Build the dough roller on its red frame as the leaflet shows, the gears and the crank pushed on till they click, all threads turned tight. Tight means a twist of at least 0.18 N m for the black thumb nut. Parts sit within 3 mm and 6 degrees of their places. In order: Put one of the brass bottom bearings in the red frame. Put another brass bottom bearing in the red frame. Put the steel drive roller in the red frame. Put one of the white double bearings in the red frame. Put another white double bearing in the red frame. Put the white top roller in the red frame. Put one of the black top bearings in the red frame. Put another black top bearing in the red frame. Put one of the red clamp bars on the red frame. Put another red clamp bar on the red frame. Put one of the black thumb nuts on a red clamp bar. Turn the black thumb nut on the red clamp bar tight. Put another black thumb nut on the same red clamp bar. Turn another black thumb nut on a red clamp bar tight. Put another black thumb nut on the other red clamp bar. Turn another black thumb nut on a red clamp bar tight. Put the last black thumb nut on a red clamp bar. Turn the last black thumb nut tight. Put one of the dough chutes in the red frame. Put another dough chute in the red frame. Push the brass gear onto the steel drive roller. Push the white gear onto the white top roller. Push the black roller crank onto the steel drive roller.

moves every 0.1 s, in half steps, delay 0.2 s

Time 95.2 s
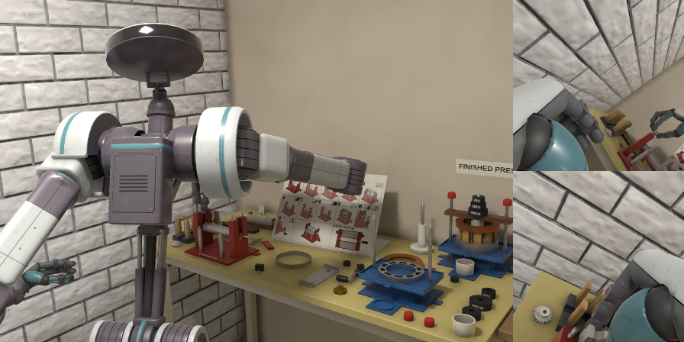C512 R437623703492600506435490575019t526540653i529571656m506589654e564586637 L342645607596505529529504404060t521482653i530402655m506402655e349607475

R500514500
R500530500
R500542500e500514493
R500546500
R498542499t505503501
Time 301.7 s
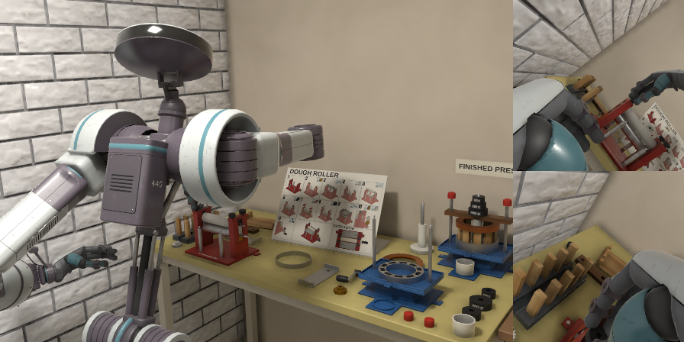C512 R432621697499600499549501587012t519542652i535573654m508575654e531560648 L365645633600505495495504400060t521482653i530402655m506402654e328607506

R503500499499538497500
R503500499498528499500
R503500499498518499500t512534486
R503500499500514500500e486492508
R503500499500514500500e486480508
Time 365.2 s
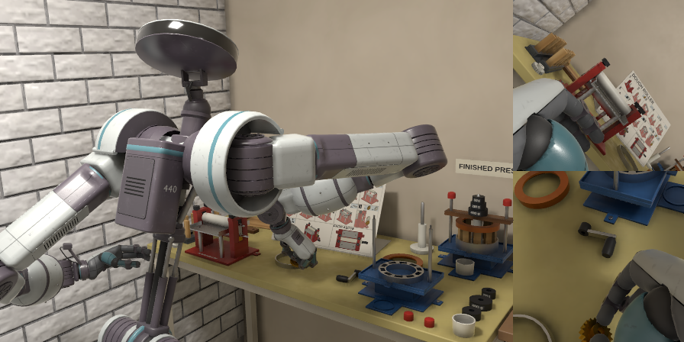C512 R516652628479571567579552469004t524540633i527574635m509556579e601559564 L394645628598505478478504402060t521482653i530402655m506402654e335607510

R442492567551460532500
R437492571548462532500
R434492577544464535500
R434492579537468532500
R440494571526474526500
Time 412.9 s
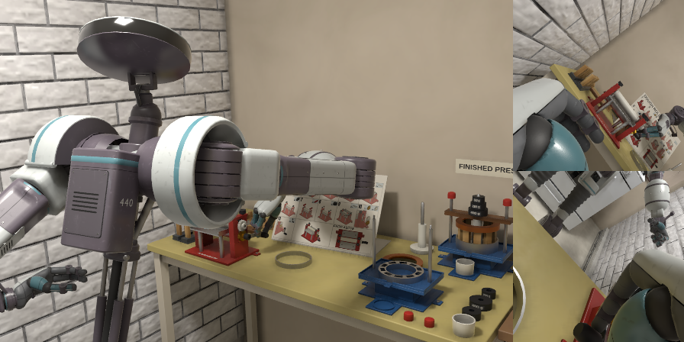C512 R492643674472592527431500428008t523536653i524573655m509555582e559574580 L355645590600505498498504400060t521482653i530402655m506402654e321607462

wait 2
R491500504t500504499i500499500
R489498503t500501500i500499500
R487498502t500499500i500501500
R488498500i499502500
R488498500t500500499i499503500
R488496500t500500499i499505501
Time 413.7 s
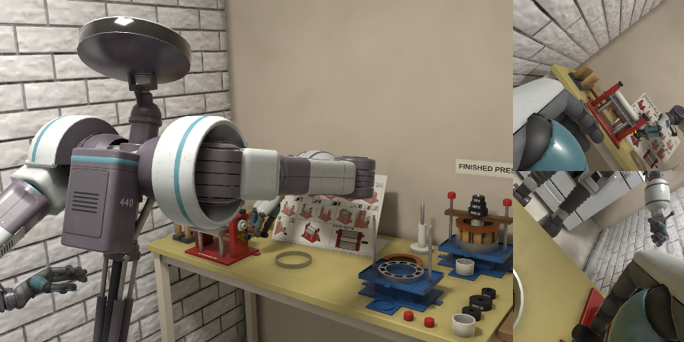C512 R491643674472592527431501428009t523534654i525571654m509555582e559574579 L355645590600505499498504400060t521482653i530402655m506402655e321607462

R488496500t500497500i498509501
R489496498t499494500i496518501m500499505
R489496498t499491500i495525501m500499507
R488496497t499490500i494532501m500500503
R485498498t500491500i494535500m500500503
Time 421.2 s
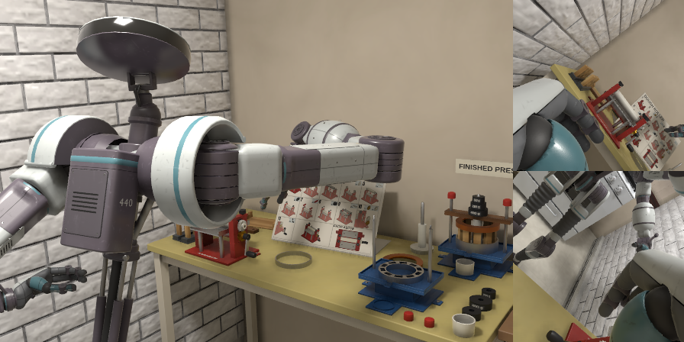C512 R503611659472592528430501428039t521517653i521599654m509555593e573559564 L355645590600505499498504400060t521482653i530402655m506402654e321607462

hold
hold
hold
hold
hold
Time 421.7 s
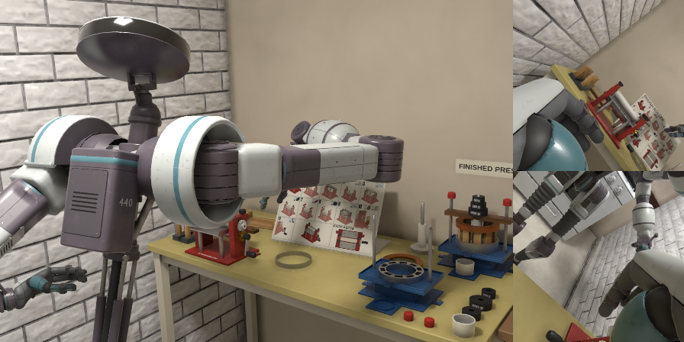C512 R503611659472592528431500428039t521517653i521599654m509555593e573559564 L355645590600505499498504400060t521482653i530402655m506402654e321607462

hold
hold
hold
hold
hold
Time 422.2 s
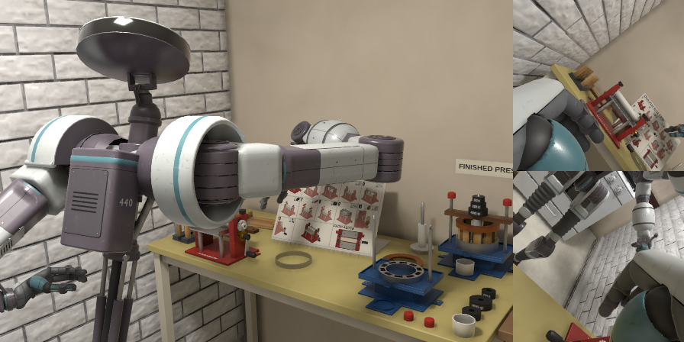C512 R503611659472592528431500428039t521517653i521599654m509555593e573559564 L355645590600505499498504400060t521482653i530402655m506402654e321607462

done
